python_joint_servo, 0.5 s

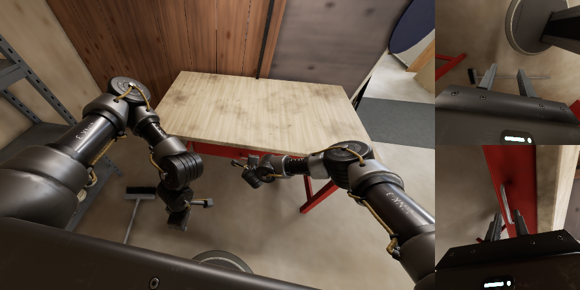R joints 69 7 -124 77 -22 -60 53, 626 -66 749, 78 0 -63, 63 1 78, 26. L joints 83 13 -122 139 -70 -26 123, 269 156 839, -6 0 -100, -100 -1 6, 44. Torso joints 767. Base. Camera 126 15 1457, 63 12 -77, 18 -98 0
right.servo_j([1.196, 0.117, -2.156, 1.345, -0.385, -1.042, 0.924])
right.gripper.move(0.026)
left.servo_j([1.457, 0.221, -2.122, 2.425, -1.221, -0.454, 2.143])
left.gripper.move(0.044)
torso.move(0.767)
base.move(0.000, 0.000, 0.000)

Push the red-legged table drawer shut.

right.servo_j([1.192, 0.283, -1.910, 1.634, -0.785, -1.079, 1.066])
right.gripper.move(0.038)
